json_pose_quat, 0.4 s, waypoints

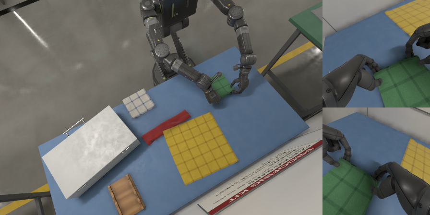R 680 -90 880, -21 33 -92, 98 8 -20, 24, tips 15 27 124, 24 66 125, 6 66 125, -10 41 65, -22 39 60. L 693 54 880, -22 -32 -92, -98 9 20, 24, tips 15 -28 125, 24 -66 126, 6 -66 125, -10 -40 66, -22 -40 59. Base. Camera 1008 -604 2019, -36 13 -92, 48 87 -6
{"right": {"position": [0.680, -0.090, 0.880], "rotation": [0.195, -0.678, -0.707, -0.045], "gripper": 0.024, "thumb": [0.015, 0.027, 0.124], "index": [0.024, 0.066, 0.125], "middle": [0.006, 0.066, 0.125], "ring": [-0.010, 0.041, 0.065], "little": [-0.022, 0.039, 0.060]}, "left": {"position": [0.693, 0.054, 0.880], "rotation": [0.193, 0.674, -0.712, 0.042], "gripper": 0.024, "thumb": [0.015, -0.028, 0.125], "index": [0.024, -0.066, 0.126], "middle": [0.006, -0.066, 0.125], "ring": [-0.010, -0.040, 0.066], "little": [-0.022, -0.040, 0.059]}, "base": [0.000, 0.000, 0.000]}

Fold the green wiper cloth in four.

{"right": {"position": [0.692, -0.091, 0.881], "rotation": [0.175, -0.676, -0.713, -0.066], "gripper": 0.026, "index": [0.024, 0.067, 0.125], "middle": [0.006, 0.067, 0.125], "ring": [-0.010, 0.040, 0.066], "little": [-0.021, 0.039, 0.059]}, "left": {"position": [0.704, 0.053, 0.881], "rotation": [0.175, 0.672, -0.717, 0.061], "gripper": 0.026, "thumb": [0.015, -0.027, 0.125], "index": [0.024, -0.067, 0.126], "middle": [0.006, -0.067, 0.125], "little": [-0.021, -0.039, 0.060]}}
